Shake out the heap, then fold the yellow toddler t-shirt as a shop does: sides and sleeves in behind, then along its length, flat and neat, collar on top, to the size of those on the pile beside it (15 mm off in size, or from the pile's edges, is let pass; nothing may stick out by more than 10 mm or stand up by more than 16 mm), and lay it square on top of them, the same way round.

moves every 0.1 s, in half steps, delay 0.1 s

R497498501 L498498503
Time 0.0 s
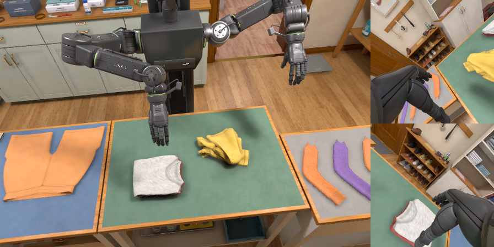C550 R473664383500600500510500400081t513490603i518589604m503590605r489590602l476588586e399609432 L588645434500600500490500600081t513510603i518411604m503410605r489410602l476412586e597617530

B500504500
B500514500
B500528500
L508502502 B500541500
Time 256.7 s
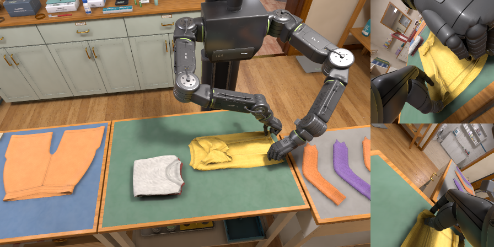C550 R583714417493599489600507505000t512528605i514541605m505538553r492536547l482535543e492652428 L583715385498598482599504512024t513486604i513435606m505464563r492466556l482467550e643649453

hold
hold
hold
hold
Lt500500501i500499500
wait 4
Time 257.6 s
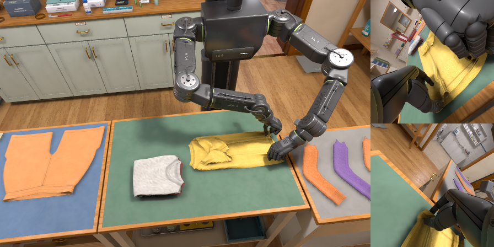C550 R583714417493599489600507505000t512528605i514541605m505538553r492536547l482535543e492652428 L583715385498598482599504513024t513486605i513435605m505464563r492466556l482467550e643649453

Lt500499500i500502500
Lt500495500i500505500
L499504502i500505500
Li500506500
Lt500495500i500506500
Lt500495500i500506500
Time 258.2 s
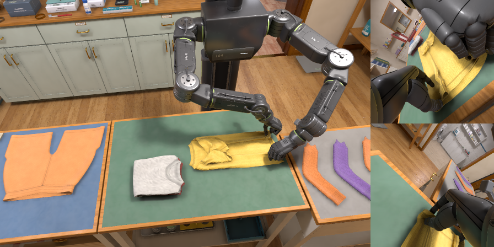C550 R583714417493599489600507505000t512528605i514541605m505538553r492536547l482535543e492652428 L583715385498598482599504513020t512484605i512439606m506464563r492466556l482467550e643649453

Li500507500
Lt501494500i501508500
Li501509499
L499504502t501494500i501510499
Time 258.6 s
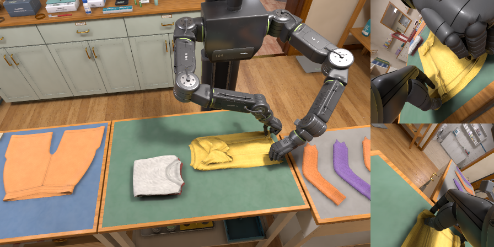C550 R583714417493599489600507505000t512528605i514541605m505538553r492536547l482535543e492652428 L583715385498598482599504512014t512480605i512444607m506464563r492466556l482467550e643649453

Lt501494500i501510499
Lt501494499i501509499
Lt501493500i501504499
Lt501493500
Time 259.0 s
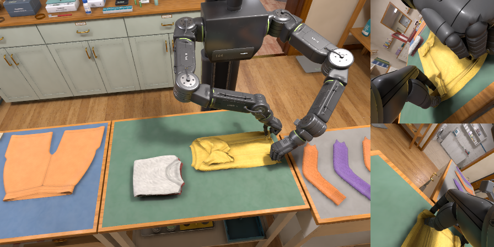C550 R583714417493599489600507505000t512528605i514541605m505538553r492536547l482535543e492652428 L583715385498598482599505512006t512476605i513450607m506464563r492466556l482467550e643649453

hold
Lt501491499
Lt501491497i501510497m500500499r500500499l500500499
Lt502485495i503517494m500500498r500500498l500500498
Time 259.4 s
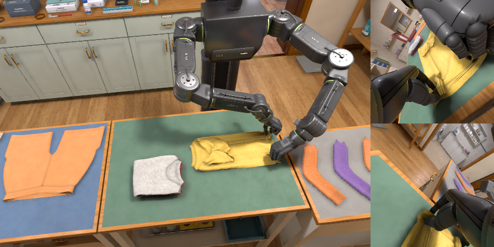C550 R583714417493599489600507505000t512528605i514541605m505538553r492536547l482535543e492652428 L583715385498598482599505513002t512471605i513448607m506464563r492466556l482467550e643649453

Lt503480492i504523491m500500497r500500497
Li504522491m500500497l501500498
Lm500500497r500500498l501499498
Lm500500497r500500498
Lr500500498l500500498
L502506501m500500497r500500498l500500498
Lr500500498
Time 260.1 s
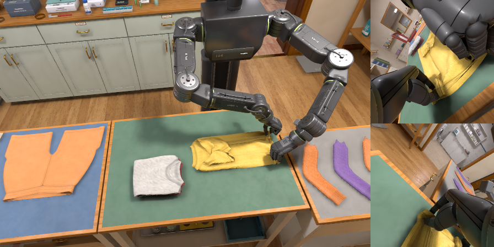C550 R583714417493599489600507505000t512528605i514541605m505538553r492536547l482535543e492652428 L583715385498598482599505512000t511469604i513452606m506463557r492466551l482466546e643649453

Lm500500497r500500498l500500498
Lr500499498
Lm500499498l500499498
Lr500499499
Lr500499499
L501504503
hold
L502506501r499499499
hold
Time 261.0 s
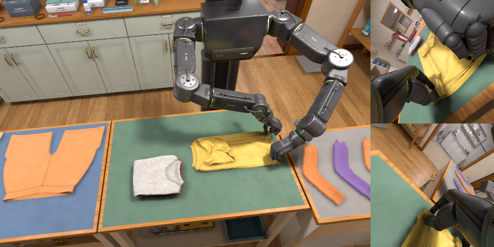C550 R583714417493599489600507505000t512528605i514541605m505538553r492536547l482535543e492652428 L583715385498598482599505512000t511469604i513452606m506462553r492465547l482465543e643649453

hold
R497492501 L501494503
R496484500 L501484503501500498500
R493476501 L501474503
R490472501e490482497 L496468503
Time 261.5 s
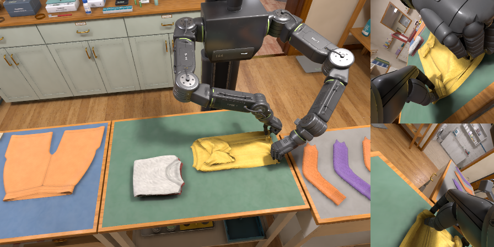C550 R583713416493599489600507505000t512527605i514541605m505538553r492536547l482535543e491651428 L583714385498598483599504513000t511469604i513453606m506462553r491464547l482465543e644649453

R490470501e490478497 L494464503
R488468500 L490466501
R487468502 L488468500
R487468502 L486472501
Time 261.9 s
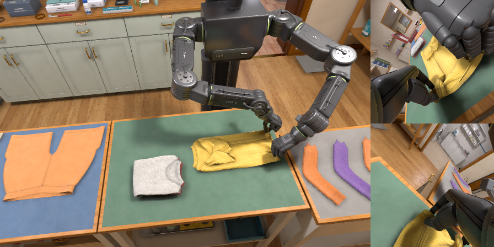C550 R581708416493599489600507505000t512527605i514541605m505538553r492536547l482535543e489648427 L582708385498598483599504513000t511469604i513453606m506462553r491464547l482465543e644645454

R490478501502500501500 L487478502
hold
hold
hold
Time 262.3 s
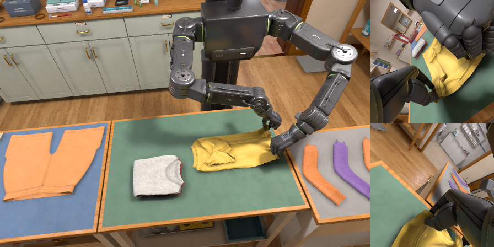C550 R580704416493599489600508505000t512527605i514541605m505538553r492536547l482535543e488646427 L581705385498598483599504513000t511469604i513453606m506462553r491464547l482465543e644643453

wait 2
R487480499500500496500 L486484501499500497500
R475462500499500493500 L473468499498498495500
R464450498499498490500 L463456497498498492500
R462450499499498490500 L460456498498498492500e475462479
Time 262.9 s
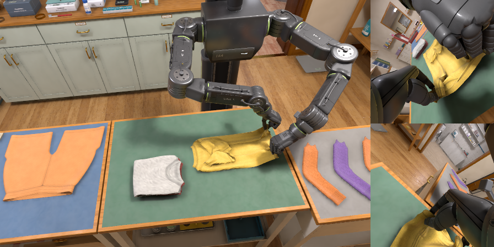C550 R579702416495599489600506505000t512527605i514541605m505538553r492536547l482535543e485645427 L579703385499598482599503513000t511469604i513453606m506462553r491464547l482465543e643642452

R460452498500498491500 L457458499499500493500
R458456497500500491500 L460460498501500494500
R454458497502500492500 L457460499501500494500
R449462497502500492500e444484515 L457464499499498493500
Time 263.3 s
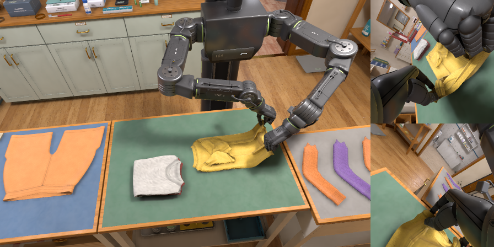C550 R572693415501599489600500506000t512527605i514541605m505538553r492536547l482535543e476642428 L572696384504598482599498513000t511469605i513453606m506462553r491464547l482465543e639635449

R446466498501498494500 L453466499
R446468498499498493500 L451470498498498495500
R445472497499498493500 L449474497500498496500
R443474496502500492500 L449478497501500494500
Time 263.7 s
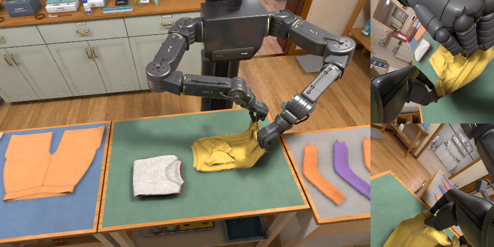C550 R563687414506599489600495507000t512527605i514541605m505538553r492536547l482535543e465640431 L564690383508598482599495514000t511469605i513453606m506462553r491464547l482465543e633631446

R440482496502500492500 L449482497498500495500
R440486496501500494500 L446484498498500495500e449482481
R440490496501498494500 L446488498498498495500
R440492496501498494500 L446492498498498495500
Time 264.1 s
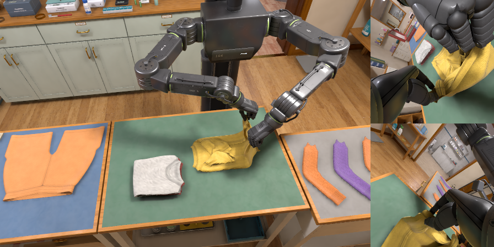C550 R553684413511599490599490507000t512527605i514541605m505538553r492536547l482535543e455640436 L556687382512598482599491515000t511469605i513453606m506462553r491464547l482465543e626628443

R440494496501498494500 L446494498498498495500
R440496496501500494500 L445496497498500495500
R440498496501500494500 L445498497498500495500
R438502495499500493500 L446502498498498495500
